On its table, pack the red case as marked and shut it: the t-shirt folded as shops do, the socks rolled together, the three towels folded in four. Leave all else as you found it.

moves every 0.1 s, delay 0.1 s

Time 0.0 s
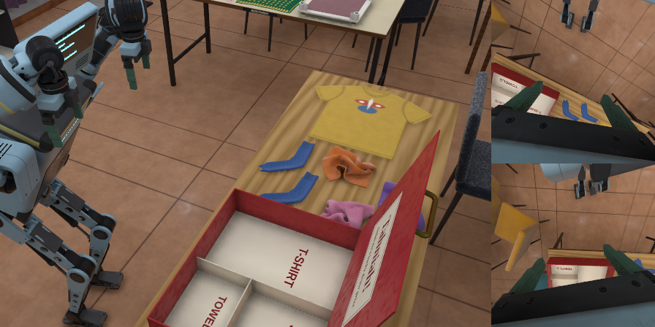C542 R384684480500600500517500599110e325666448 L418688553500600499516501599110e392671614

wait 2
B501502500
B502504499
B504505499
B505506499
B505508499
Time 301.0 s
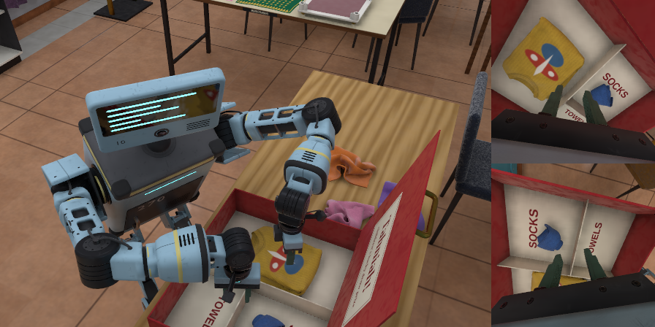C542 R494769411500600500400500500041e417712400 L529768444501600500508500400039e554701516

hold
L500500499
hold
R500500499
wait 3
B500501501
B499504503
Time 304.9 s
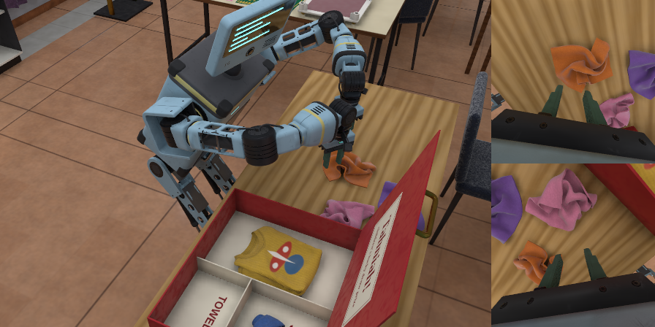C542 R575768544500600500410500456041e510712501 L592768589500600500551500414039e583701665

B493519513
B495516511
B496513509
B497510507
B497507505
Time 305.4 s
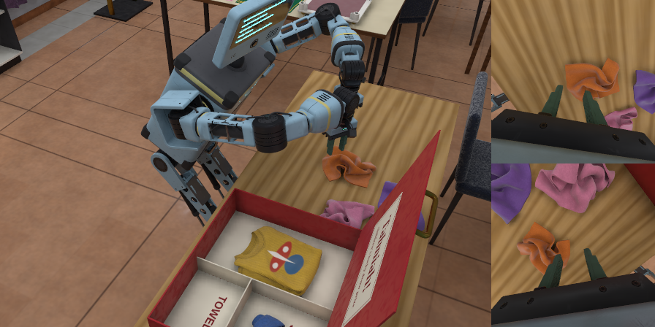C542 R580768560500600500412500452041e517712514 L594768606500600500555500417039e582701681

B498504503
hold
hold
hold
hold
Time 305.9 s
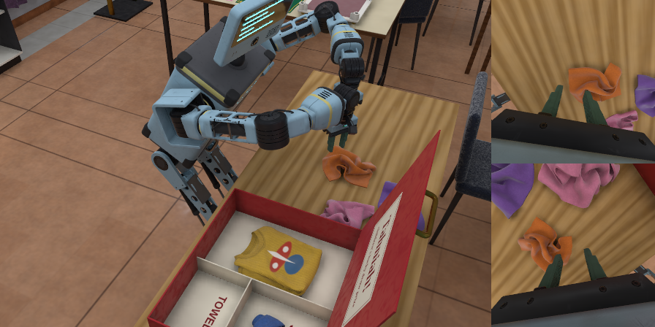C542 R581768563500600500413500451041e518712516 L595768609500600500556500417039e581701684

R500500501
hold
hold
R500504501500497500500 L500503499
R500508503500493500500 L500508499499501501500
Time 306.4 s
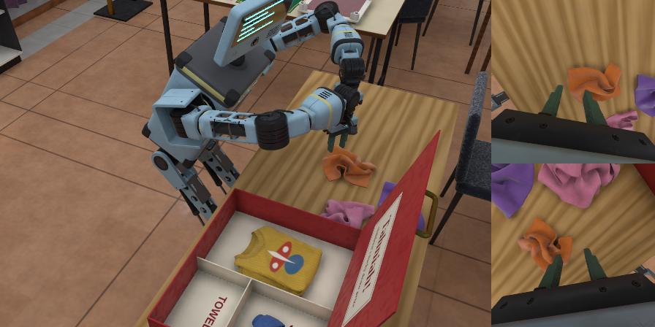C542 R581768563500600500413500451041e518712516 L595768609500600500556500417039e581701684

R501512505500489500500 L500513498499502502500
R502516506500486500500 L501516498499503503500
R502518506500484500500 L501517497499503503500
R501518506500484500500 L500518497498503502500
R501518506500484500500 L500518497498503502500
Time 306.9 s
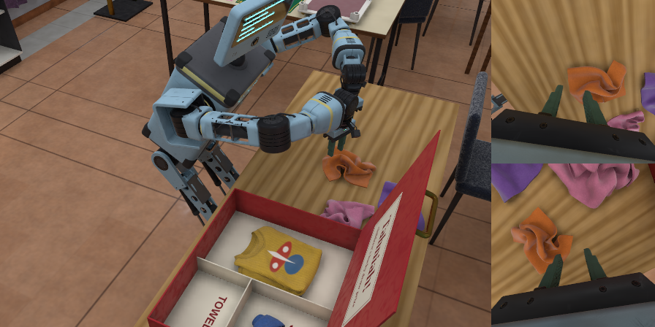C542 R581776566500600500426500433041e520716518 L595776608496600498553501415039e583705683

R501518507501484500500 L500518497499503503503
R501518507501484501500 L500517497499502503500
R502518506500484500500 L500517497499502502500
R502517506500484500500 L500518497498503502500
R501517507500484500500 L500518497498503502500
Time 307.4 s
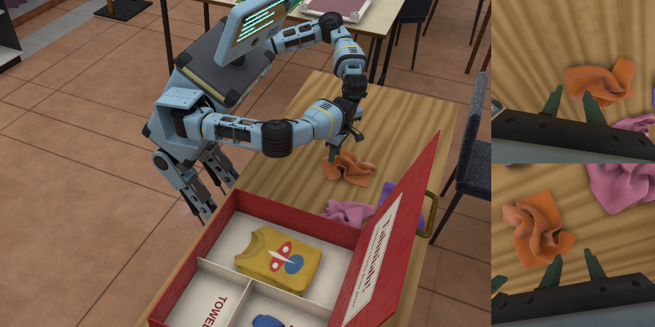C542 R582786570500600500450500413041e523722519 L595785607492600496549501413039e585712682

R501518507500485500500 L501518497499503503500
R501518506500485500500 L501517496499503503500
R502518506500484500500 L500517497498503502500
R501517506501484500500 L500517498498503502500e502509497
R501513505501488500500 L500514498499502502500e502507496
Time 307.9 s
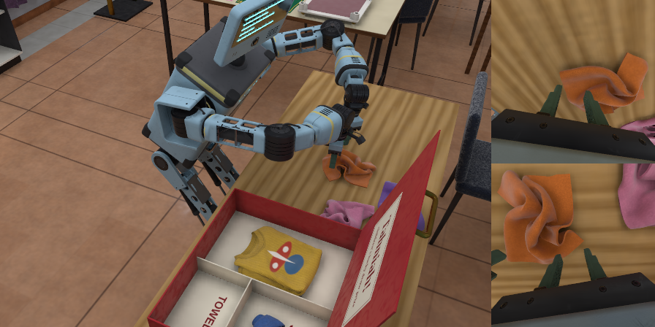C542 R582795573500600500478500402041e525729522 L595795605486599494543500410042e587718680

R501509503500492500500 L500509498e501505497
R500505502 L501504499e501502499
R499502501500499500500
hold
hold
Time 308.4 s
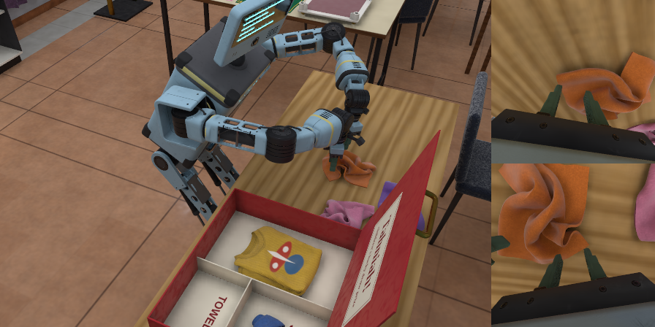C542 R582800575500600500492500400041e525731524 L596800604485599493541500409042e588720679

hold
hold
hold
R500500501 L499500501
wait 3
R500503500 L501503500
R499506500 L501507500
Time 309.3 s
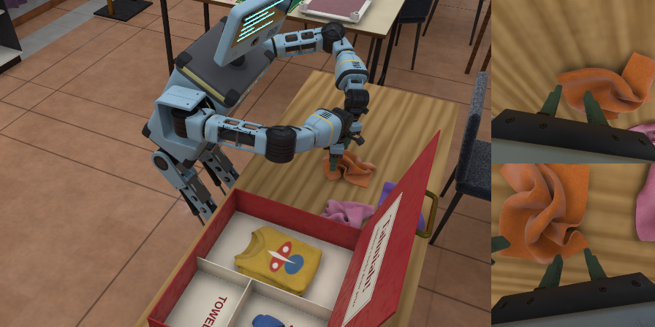C542 R582800575500600500492500400041e526731524 L595800604485599493542500409042e588720679

R498511501 L500511499
R498514501 L500514499
R499516500 L500515500
R499515500 L500515500
R499512500 L500512499
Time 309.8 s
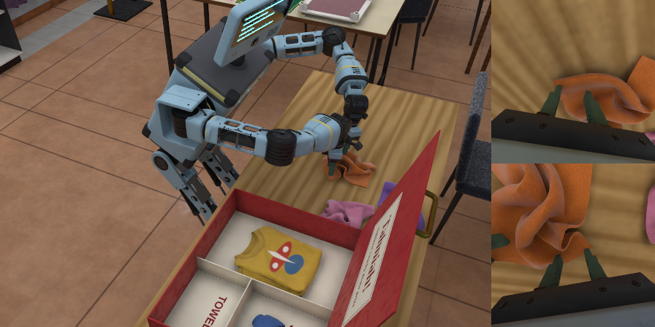C542 R582807576500600500492500400041e526735524 L595807604484599493542500409042e588724678

R500508500 L500508500
hold
L499504500
L499504500499500501500
R500500500
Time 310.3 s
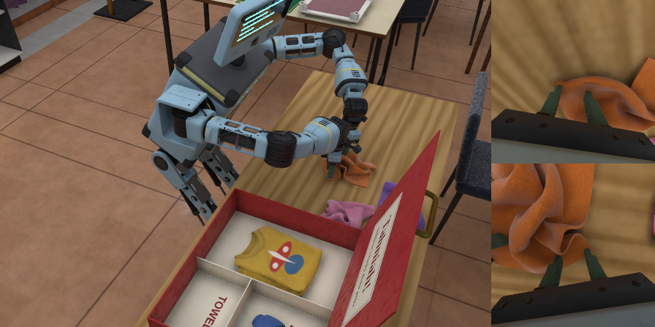C542 R582810576500600500492500400041e526737524 L595810604484599494541501409042e588726677

hold
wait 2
R500501500
R500502500 L500502499
R500503500
R500503500
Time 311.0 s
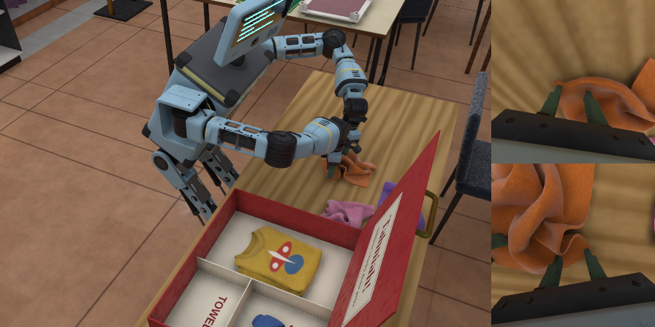C542 R582810576500600500492500400041e526737524 L595810604484598493541500409042e588726677

R500503500 L500502500
R500503500
hold
R500502500 L500502500
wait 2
R500503500500500500495 L500502500500500500494
hold
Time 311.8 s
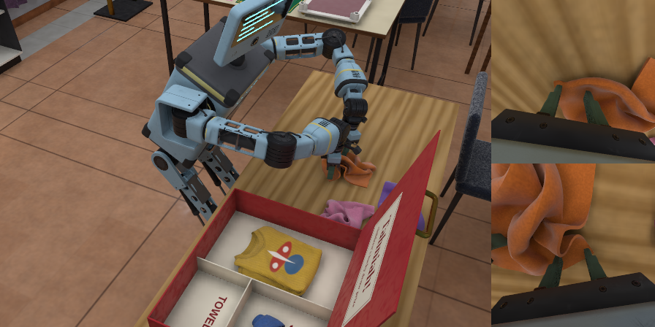C542 R582811576500600500492500400041e526737524 L595810604484598493541500409042e588726677

hold
L500503500
hold
hold
L500502500
hold
hold
L500503500
hold
hold
hold
hold
hold
L500502500
hold
L500503500
hold
hold
hold
hold
hold
hold
hold
L500502500
hold
R500503499 L500503500
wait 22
R500503499500500501494 L500503500500500500494
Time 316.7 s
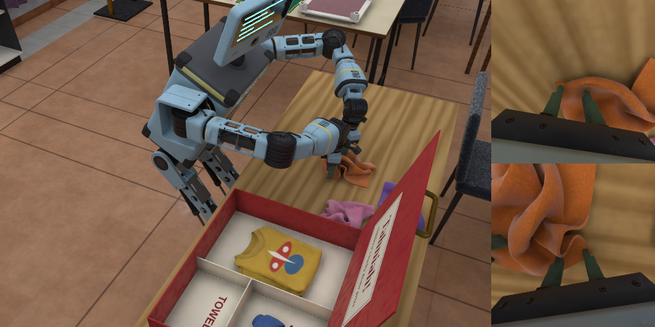C542 R582811576500600500492500400036e526738524 L595810604484598493542500409036e588726677

hold
R500503500499500500500
R500503500499500500497 L500502500
hold
R500503499 L500503500
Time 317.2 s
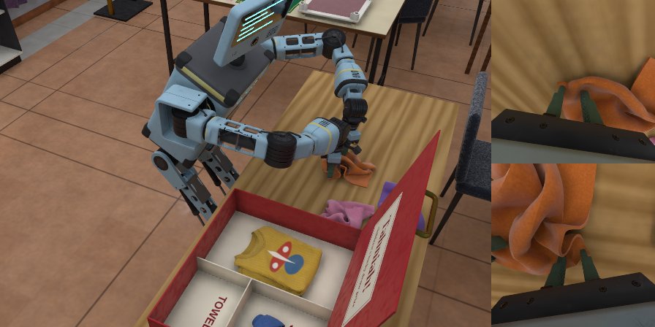C542 R582811576500600500492500400028e526738525 L595810604485599492542500409031e588726677

hold
hold
R500503499500500500496 L500503500500500500494
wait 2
L500503500500500501497
hold
